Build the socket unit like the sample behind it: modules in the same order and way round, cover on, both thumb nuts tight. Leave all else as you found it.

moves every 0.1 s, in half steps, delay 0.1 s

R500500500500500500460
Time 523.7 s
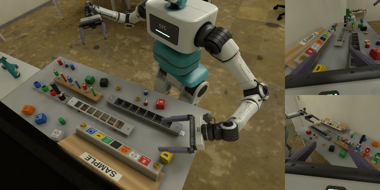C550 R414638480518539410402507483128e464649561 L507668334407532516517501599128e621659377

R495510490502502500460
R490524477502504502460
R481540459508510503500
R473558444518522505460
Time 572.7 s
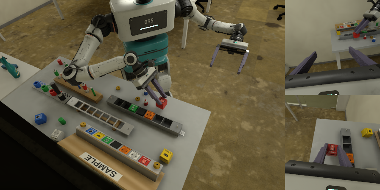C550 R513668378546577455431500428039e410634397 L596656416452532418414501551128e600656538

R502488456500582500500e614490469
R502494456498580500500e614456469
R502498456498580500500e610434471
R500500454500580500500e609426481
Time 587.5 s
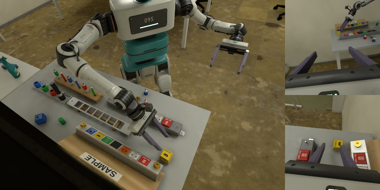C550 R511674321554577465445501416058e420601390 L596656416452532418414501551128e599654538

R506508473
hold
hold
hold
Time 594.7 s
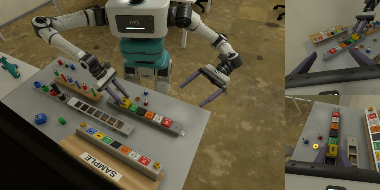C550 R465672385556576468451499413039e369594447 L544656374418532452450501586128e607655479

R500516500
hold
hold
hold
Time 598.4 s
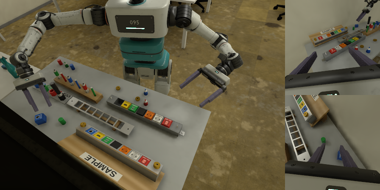C550 R351668375525577441408500461058e351604487 L544656374418532452450501586128e607655479

R435542487500508502500
R463538489e504504476 Le500502500
R485520493498502502500
hold
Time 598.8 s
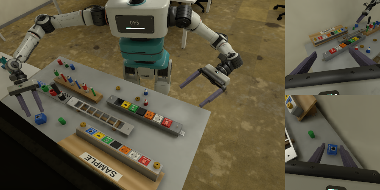C550 R341675372523577440406500465058e352606482 L544656374418532452450501586128e607656479

R500500500500502500500
hold
hold
hold
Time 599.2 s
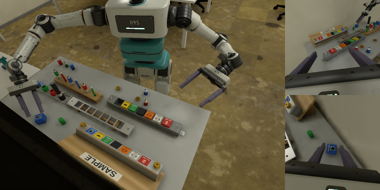C550 R341675373522577440406500465058e352606482 L544656374418532452450501586128e607656479

hold
R502514496
R503526492
R503526492
R503518494
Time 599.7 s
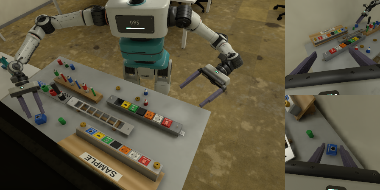C550 R342679371522577440406500465058e352607480 L544656374418532452450501586128e607656479

R504510496
hold
hold
R498500502500500500472
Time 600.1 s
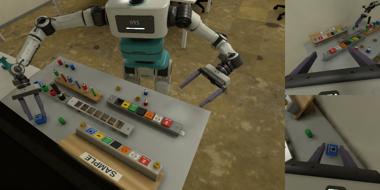C550 R342681371522577440406500465058e352607479 L544656374418532452450501586128e607656479

hold
hold
hold
hold
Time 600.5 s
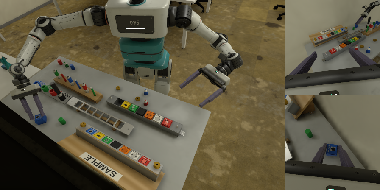C550 R342681371522577440406500465039e352607479 L544656374418532452450501586128e607656479

hold
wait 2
R508478501500498500500
R518452503500496500500
R541430507500492500500
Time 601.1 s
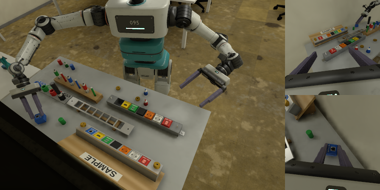C550 R343677371523576440406500465039e352607480 L544656374418532452450501586128e607656479

R565424511500488500500
R588440517500484500500
R602462520500482498500
R610482519500480498500e499490514
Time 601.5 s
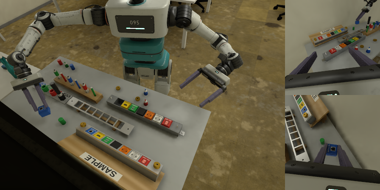C550 R362663374529577442411499454039e351603487 L544656374418532452450501586128e607656479

R614494521500478498500
R616500521500476500500
R614500523502476500500
R614500521502476498500
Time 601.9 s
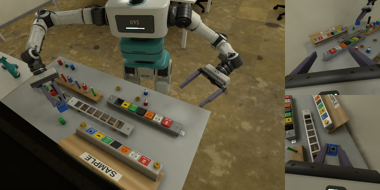C550 R384662378537577447419499442039e351602488 L544656374418532452450501586128e606655479

R616500521500476498500
R614500521500476500500e506486471
R614500523500476500500e507480467
R612498521500476498500
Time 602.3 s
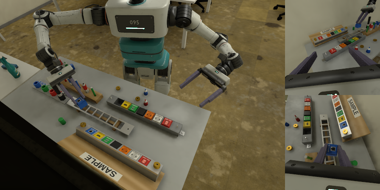C550 R412662383547577456432499427039e352599482 L544656374418532452450501586128e606656479

R612500521500478498500
R612500521500480500500
R612502521500482500500
R610510521500484498500e527480438
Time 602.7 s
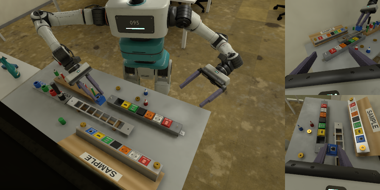C550 R437663388553577464444499417039e356596470 L544656374418532452450501586128e607656478

R600518520500486498500
R571526514500490500500
R543530509
R518522503
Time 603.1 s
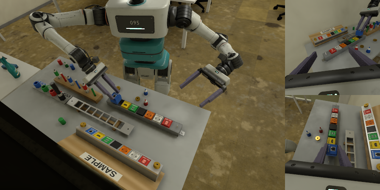C550 R453668391555577468450500413039e361593459 L544656374418532452450501586128e607656478

R506512502
hold
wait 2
R498502498
R498504498
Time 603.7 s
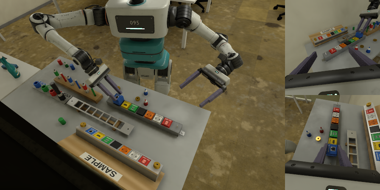C550 R454670391556577468450500413039e361594458 L544656374418532452450501586128e607656478

R500508500
R500512500
R500514500
R500514500
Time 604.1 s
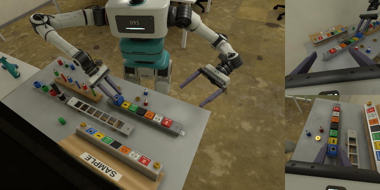C550 R454671391556577468450500413039e362595457 L544656374418532452450501586128e607656478

R500510500
hold
hold
hold
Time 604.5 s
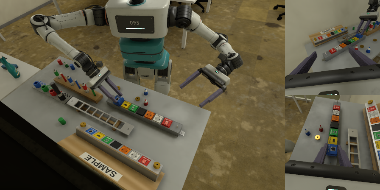C550 R454673391556577468450500413039e362595457 L544656374418532452450501586128e607656478

R500510500
R500520500
R500524500
R498522500
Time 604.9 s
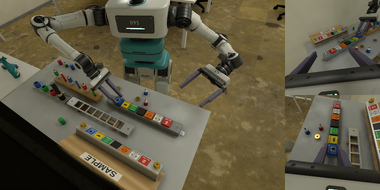C550 R454676391556577468450500413039e362596456 L544656374418532452450501586128e607656478

R498518500
R500510500500500500510
R500504500
hold
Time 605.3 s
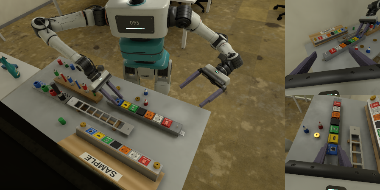C550 R454679391556576468450500413039e362598455 L544656374418532452450501586128e607656478

hold
hold
hold
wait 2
R490484501
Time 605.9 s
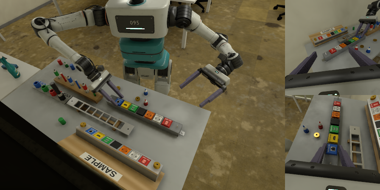C550 R454679391556577468450500413049e362598455 L544656374418532452450501586128e607656478

R476468498500500502529
R450464482502500506500
R429470468505500508500e490492521
R418484459507500509500e493496513
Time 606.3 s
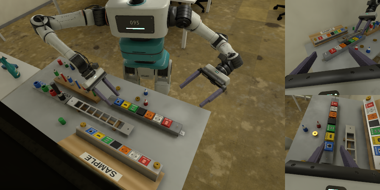C550 R446673388553579469450500413072e360597459 L544656374418532452450501586128e607656478

R414498455507500511500e500502500
R418520457507500509500e503510492
R429534462505500508500
R452540472502500506500
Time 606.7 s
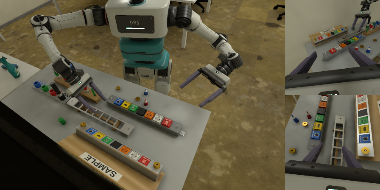C550 R426676378548584474450501413078e360599460 L544656374418532452450501586128e606655479

R476536482500500504500
R493522493
hold
hold
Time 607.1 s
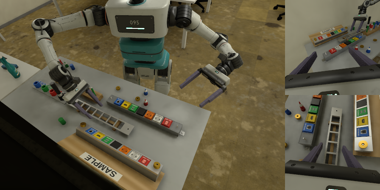C550 R423681376546585474451500413078e360601458 L544656374418532452450501586128e606655479

hold
R504514498
R506528496498500500500
R508530495
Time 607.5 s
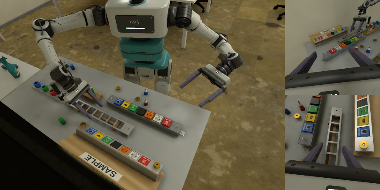C550 R424684375546585473450500413078e361602457 L544656374418532452450501586128e606655479

R506522496
hold
R500504500
hold
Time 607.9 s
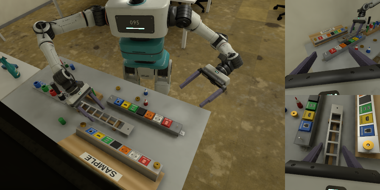C550 R425687375546585473450499413078e361603456 L544656374418532452450501586128e606655479

R500500500500500500469
hold
hold
hold
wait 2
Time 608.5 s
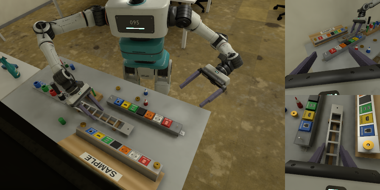C550 R425687375546585473451500413057e361603456 L544656374418532452450501586128e606655479

hold
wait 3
R502476500
R508448499
R518416499
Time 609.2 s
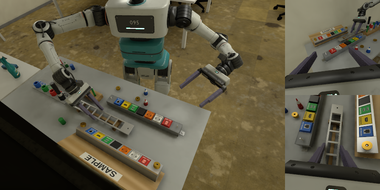C550 R425682375546585473450499413057e361601456 L544656374418532452450501586128e606655479

R530402500e506452502
R552406498
R576426498
R594458498
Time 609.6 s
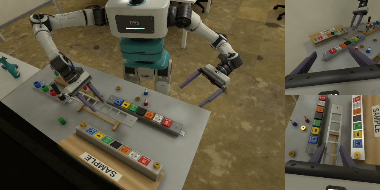C550 R436663375546585473450499413057e364591454 L544656374418532452450501586128e607656478

R606482497
R612494497e556474443
R612498497e564472443
R610502497e570476444
